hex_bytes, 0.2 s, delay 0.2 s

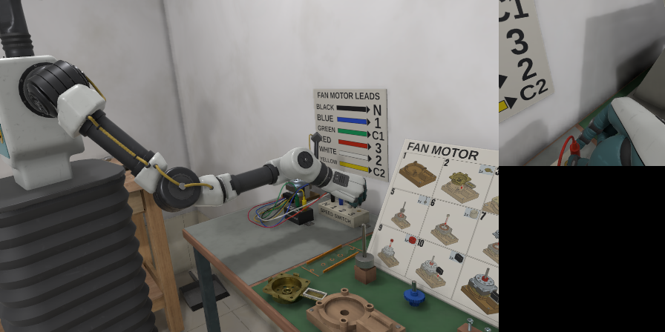R 255 398 991, 33 77 55, 87 -2 -50, 1, tips 16 35 124, 16 58 127, 7 45 63, -10 43 56, -22 42 51. Base. Camera 480, -3 26 96, 99 12 0

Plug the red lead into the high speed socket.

7EC7FA84C7F67F87F3FFF800800800800800800800800800800800800800800800800800800
